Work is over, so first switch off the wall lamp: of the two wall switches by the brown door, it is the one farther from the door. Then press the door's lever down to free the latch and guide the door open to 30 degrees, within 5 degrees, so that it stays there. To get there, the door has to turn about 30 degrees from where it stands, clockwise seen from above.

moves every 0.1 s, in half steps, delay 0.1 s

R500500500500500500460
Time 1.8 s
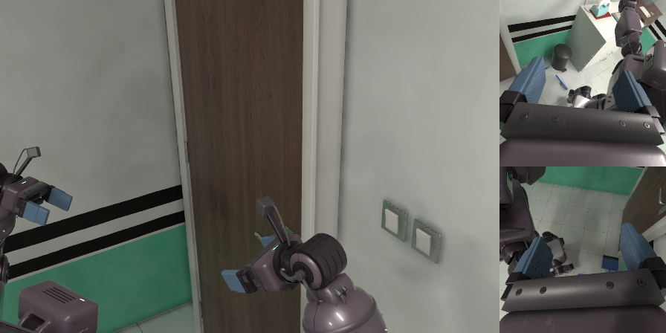C528 R493664470439547564566487574094e542723418 L385677541589536473480477405094e317741573

R507504507502506500460
R519510519504514501460
R536516534504524501460
R549522546507532503460
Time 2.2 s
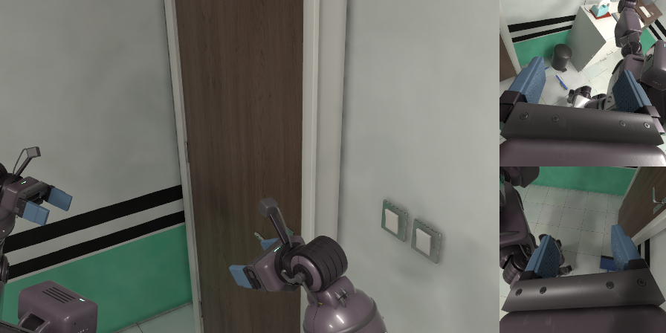C528 R497666473445546570573486567057e543725418 L385677541589536473480477405094e317741573

R554524554509536503460
R558526555511538502460
R558526553509540503460
R557526551509540503462
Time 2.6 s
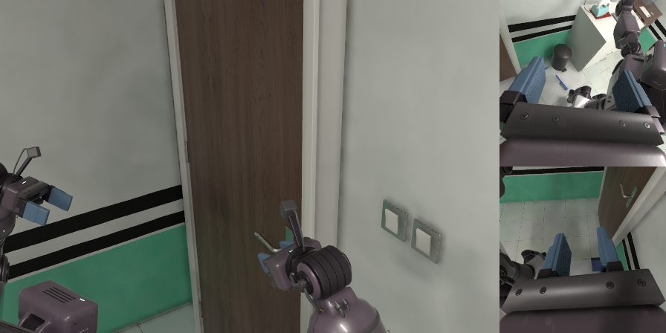C528 R509671484465540585588484544024e543732418 L385677541589536473480477405094e318741573

R558524553509540503500
R558526553511538502500
R559526551511538502500
R559526551509540503500
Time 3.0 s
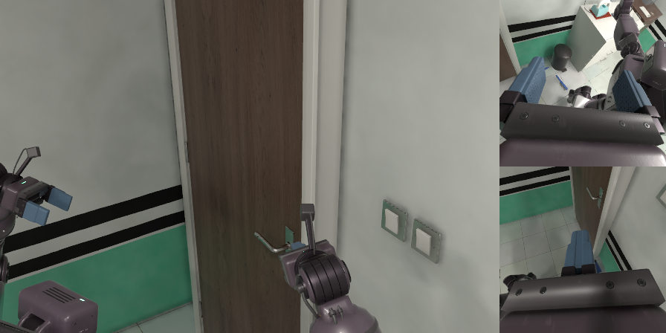C528 R521677495489534594597483517000e542738416 L385677541589536473480477405094e318741573

R557524551509540503500
R557526549509538503500
R559528549509538503500
R559526549509540503500
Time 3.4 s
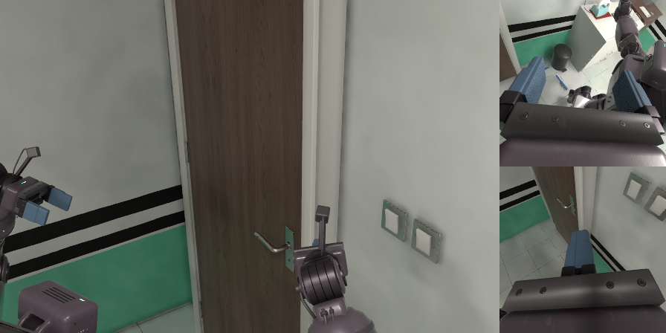C528 R533682505516529595598485488000e542739414 L385677541589536473480477405094e317741573

R557526549509540503500
R557524547511540502500
R559526547511538502500
R559526547509538503500e503482518
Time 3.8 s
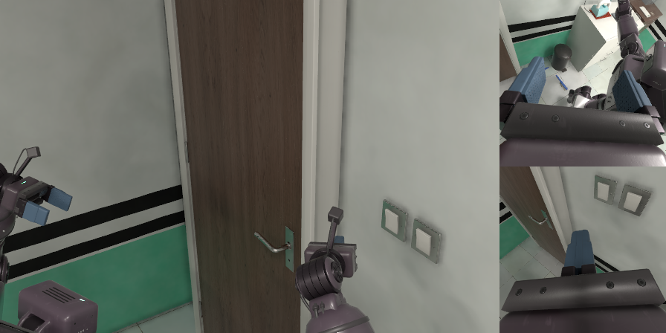C528 R545688515541523588591488460000e542736414 L385677541589536473480477405094e317741573

R558526545509540503500e504480524
R558526545509540503500e505480530
R558526545509540505500e507484539
R558526545509540505500
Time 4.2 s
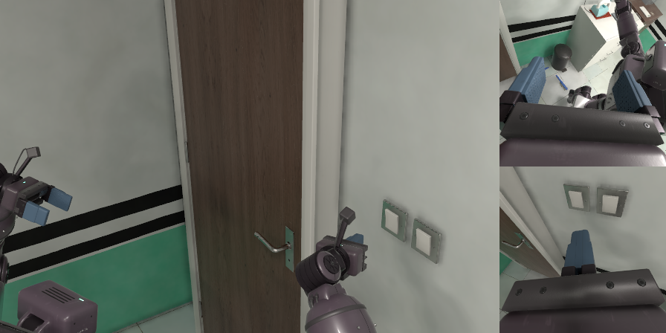C528 R557694525564519574577493436000e543733421 L385677541589536473480477405094e317741573

R558526545511540502500
R558526543511538502500
R549522538509534503500
R538518530506526501500
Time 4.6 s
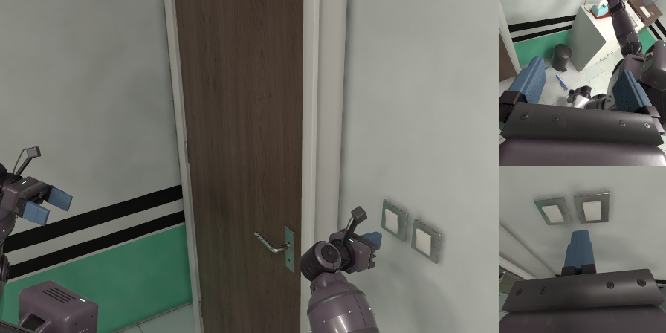C528 R569699534581516556557499418000e544736435 L385677541589536473480477405094e318741573

R521510519504516499500
hold
R500500500500502502500
hold
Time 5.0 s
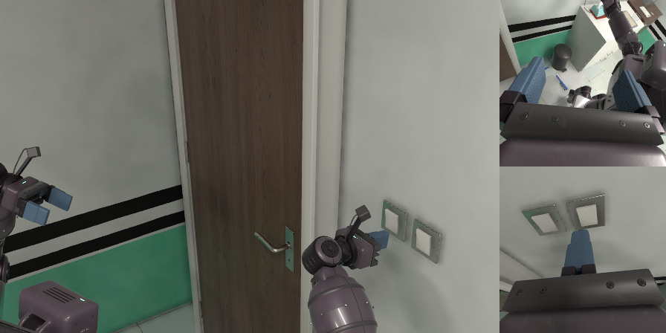C528 R571700536585515550551500414000e543737440 L385677541589536473480477405094e317741573

hold
hold
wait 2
R502500498
hold
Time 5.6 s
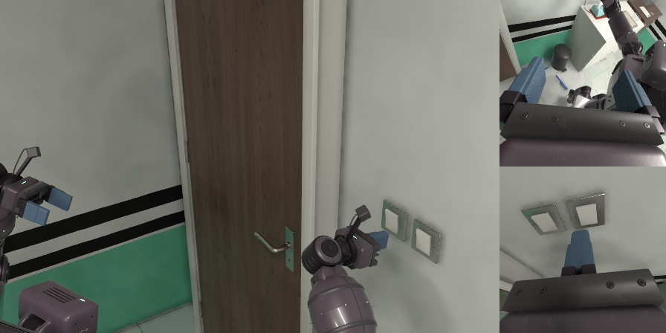C528 R571700536585516550550500414000e543737440 L385677541589536473480477405094e318741573

hold
hold
R502502502
R517514507498500502500
R535528516495500507500
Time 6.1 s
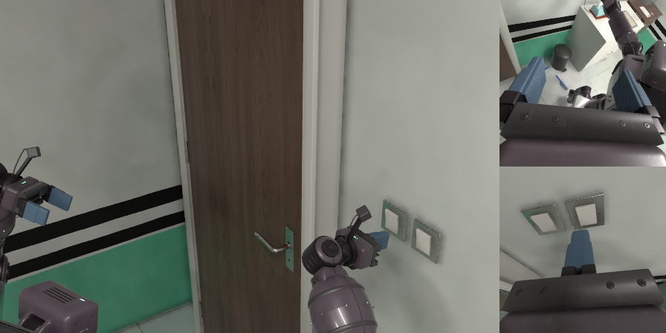C528 R572701536585516550550501414000e543738440 L385677541589536473480477405094e318741573

R556542529494500511500
R570548539492500514500
R576546544492500514500
R578534543492500514500
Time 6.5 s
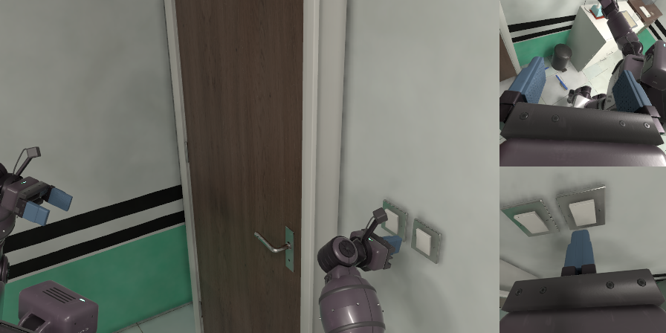C528 R584710542584525549550500414000e542740446 L385677541589536473480477405094e318741573

R563520534
R543504523
R527498514
R518496511
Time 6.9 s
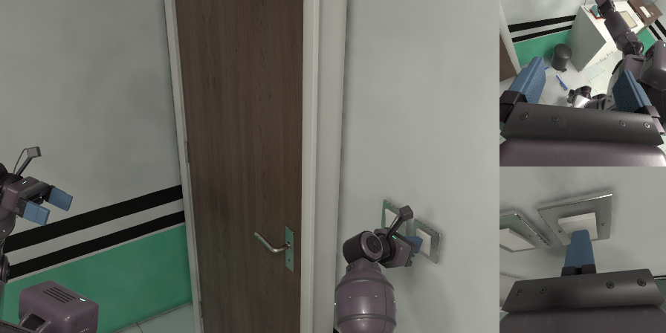C528 R596713549582531548550500414000e541739453 L385677541589536473480477405094e318741573

R514500510e499490506
R514500510e501484504
hold
hold
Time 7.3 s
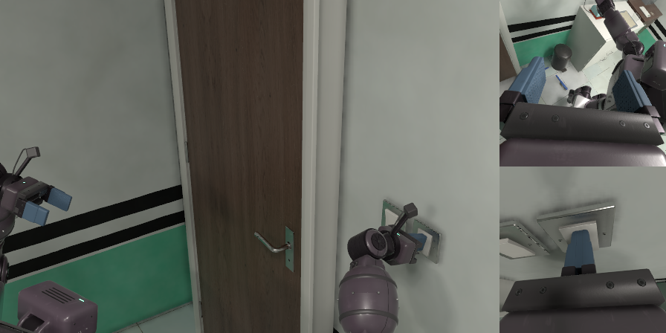C528 R597713549582531548550500414000e541738453 L385677540589536473480477405094e318741573

hold
hold
R491498495502500498500
R466494481503500495540
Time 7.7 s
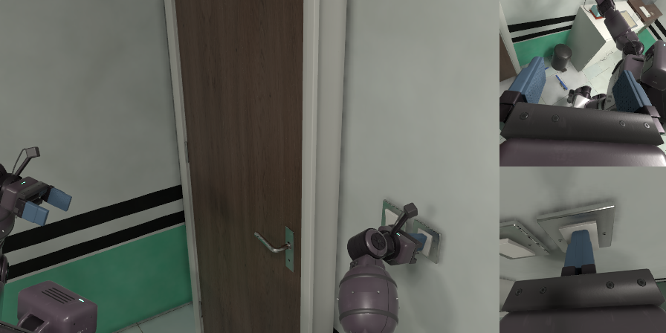C528 R597713549582530548550501413000e541738452 L385677541589536473480477405094e318741573

R434490461505498491540
R412474446506498489540
R405466443506500487540
R410464448506500489540
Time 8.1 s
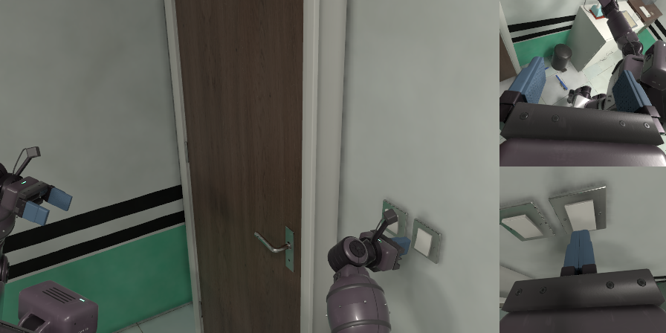C528 R581708540584522549551500414013e543738441 L385677541589536473480477405094e317741573

R426468460505500491540
R446472469505500493540
R471482483501500496540
R491494493500500500537
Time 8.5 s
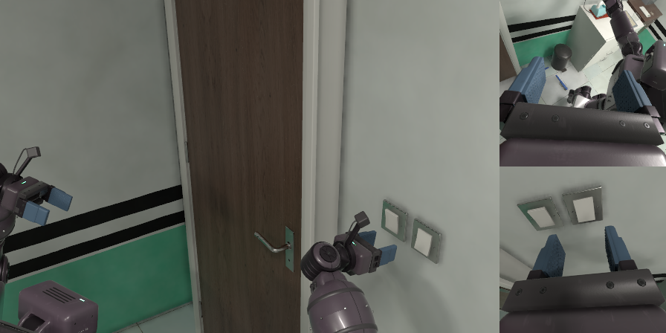C528 R569702533585516550551500414071e544735435 L385677541589536473480477405094e318741573

R500500500
hold
hold
hold
R500500502
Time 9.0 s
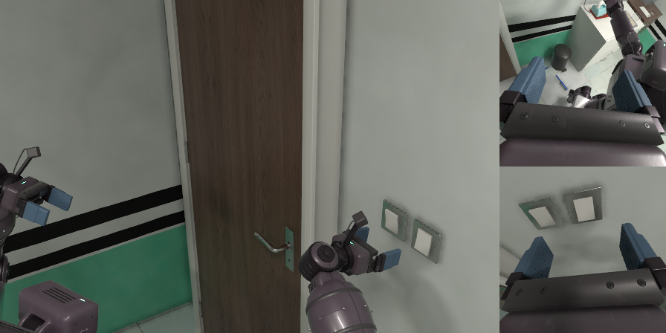C528 R569702533585516550551500414094e544735435 L385677541589536473480477405094e318741573

hold
R498500502
hold
hold
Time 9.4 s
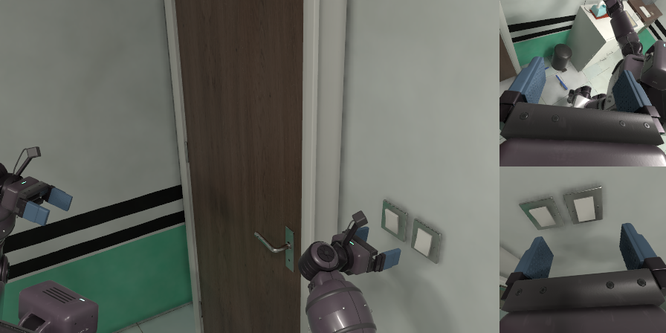C528 R569702533585516550551500414094e544735435 L385677541589536473480477405094e318741573

hold
R502508502 L501506504e490502500
R503526506498500500500e504526510 L503520508498500500500e470510501
R504548511e511548514 L506540513e454522506
R506564513496500501500e513562516 L507554515496500503500e453532512
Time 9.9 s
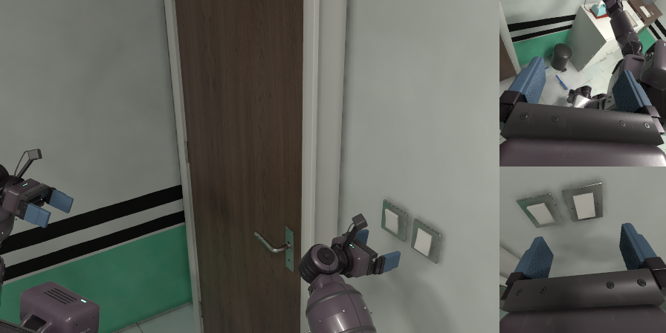C528 R569708534585517550551500414094e545740437 L386682542589536473480476405094e312743573

R505568507e514564510 L504562510e455538512
R502552500e515554506 L500550500e466532514
R497542496e515548506 L497542496500500498500e472528515
R500542500500500500500e515546507 L500540498e478526516
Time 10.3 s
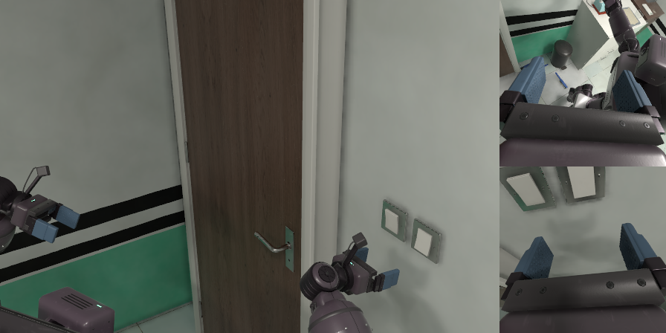C528 R570720535585517550551499414094e548752438 L386693543589536472480475405094e305750576

R500544500e514550508 L500542500500500500500e478526516
R499534496e514548508 L497536494e478520512
R497524492504500499500e512546508 L494532489e475516508
R495518493e512546512 L494526487504500497500e472510505
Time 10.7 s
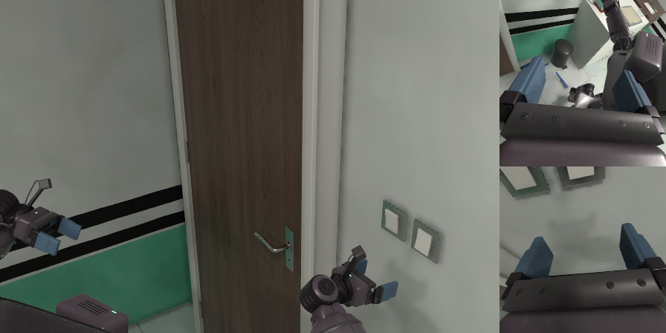C528 R570728535585517550551499414094e550763440 L386701543589536472481475405094e300755579

R497508492504502497500e510538512 L494514489e471496497
R496492490 L494500489504502497500e476488490
hold
hold
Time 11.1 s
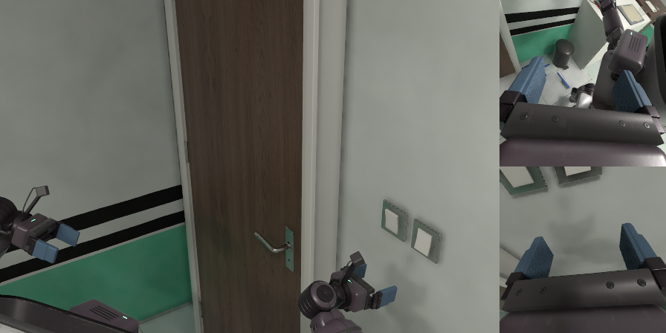C528 R569726533585515550550500414094e552767441 L385702540590535473480478405094e295753577

L503506506
hold
L509506507502500502460
L525512516510502500460
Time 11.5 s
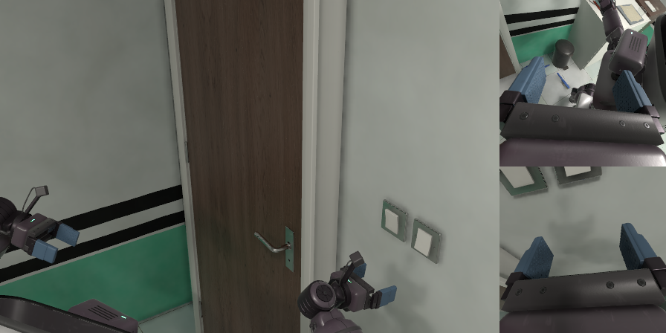C528 R569727533585516550550500414094e552767441 L386703541589536473480478405094e295754578

L549526538518504501460
L570538555524506500500
L581542561530508499500e548506530
L584542563532508499500e561512536
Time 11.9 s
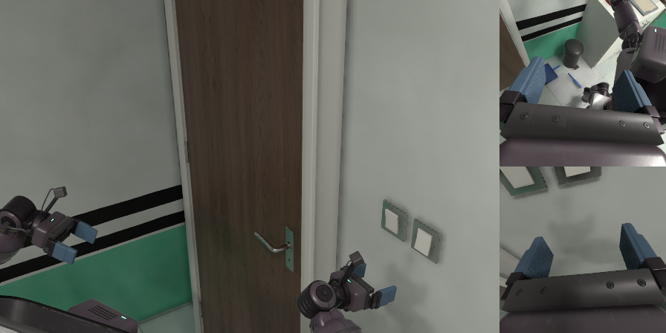C528 R569728533585516550550500414094e552767441 L398709550588540475475494403094e301754582

L586544564533508501500
L586546566533506501469
L586544566533506501500
L584544565533508501500
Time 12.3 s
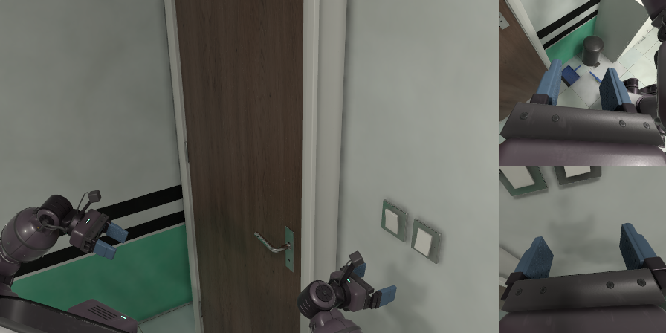C528 R569728533585516550550500413094e552767441 L416718564587545479469516406054e315757589

L584544565533508501500
L586544566532508499500
L586544566534508498500
L586544564533508501500
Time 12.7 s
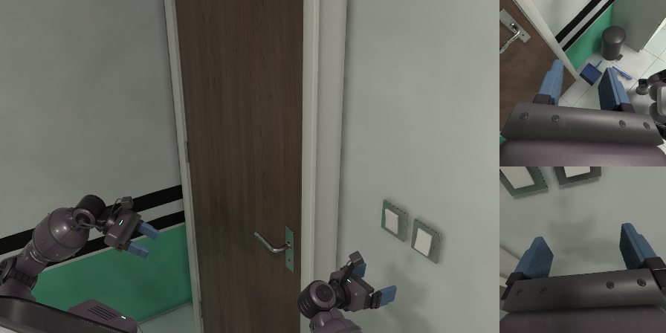C528 R569728533585516550550500414094e552767441 L433727577586549484463537415050e329762593

L584544565533506501500
L584544567532508499500
L584544567532508499500
L586542566533508501500
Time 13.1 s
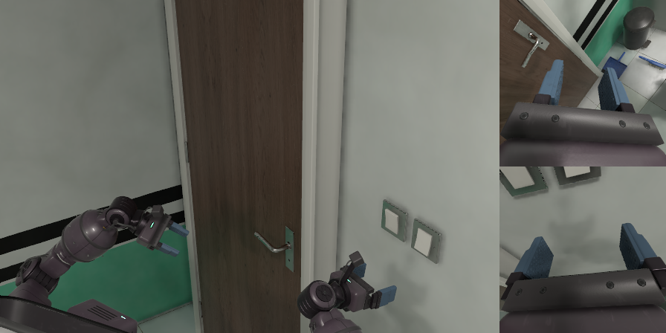C528 R569728533585516550550500414094e552767441 L450736590585552490458555428050e343765595

L586542564535506500500
L584542565534508498500
L584544567532508499500
L584544567532508499500
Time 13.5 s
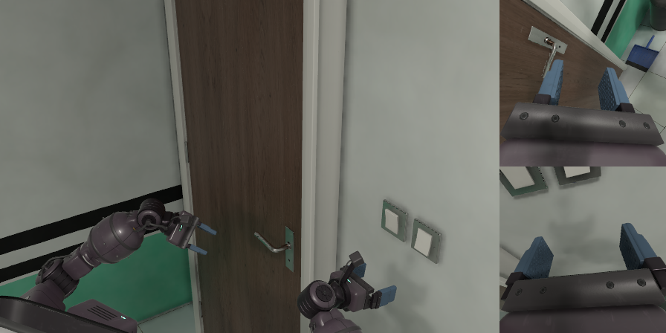C528 R569728533585516550550500414094e552767441 L468745603585553497454570445050e357767596

L584542565533508501500
L584540565533508501500
L577536560530506499500
L561532548524504498500
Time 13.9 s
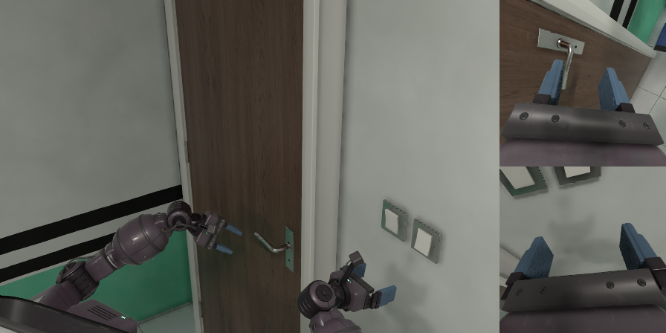C528 R569728533585516550550500414094e552767441 L485753616585553504452580465050e371767594

L538520532516502499500
L517508515
L505500505502500500500
hold
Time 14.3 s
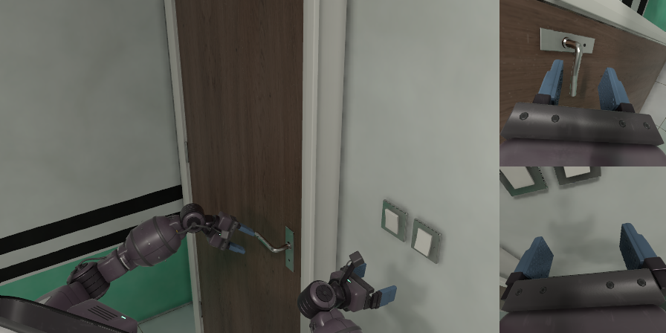C528 R569728533585516550550500414094e552767441 L490755620585552507451583472050e376767592

hold
L504506513502494502500
L511512529507488503500
L520522543511482506500
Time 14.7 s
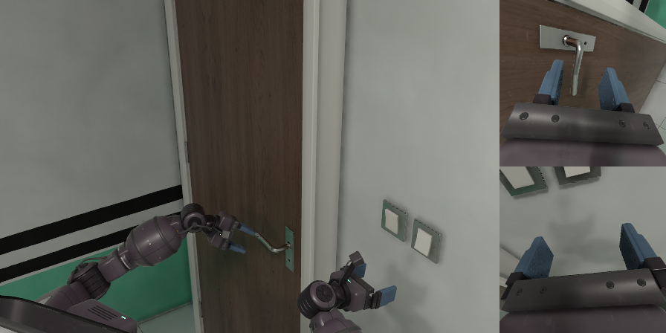C528 R569728533585516550550500414094e552767441 L491757623584553511452583471050e377766592

L525528552514478508500
L528528554515476507500
L529530554516474509500
L534532547516474509500
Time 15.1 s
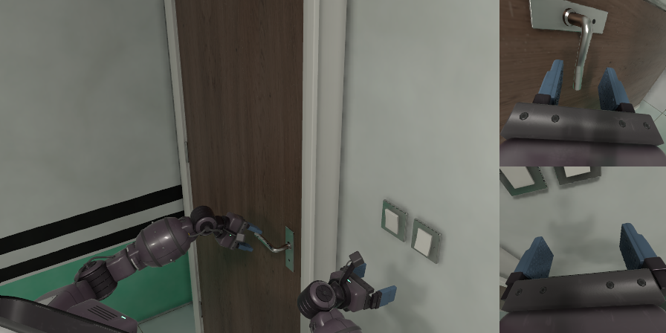C528 R569728533585516550550500414094e552767441 L497763634578555530452583472050e384763590

L538534542514476508500
L534532531509484505500
L528526522
L520516513
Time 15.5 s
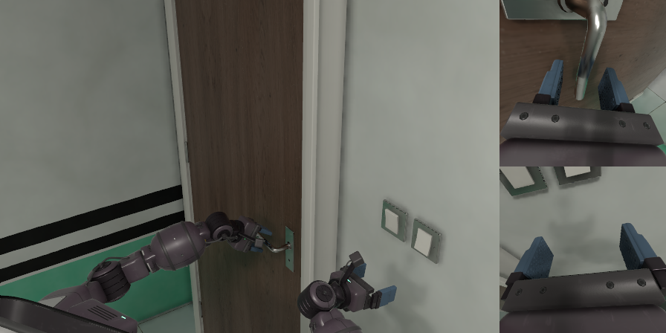C528 R569728533585516550550500414094e552767441 L504769641572556542452583472050e394762586

L514510508
hold
hold
L500500500
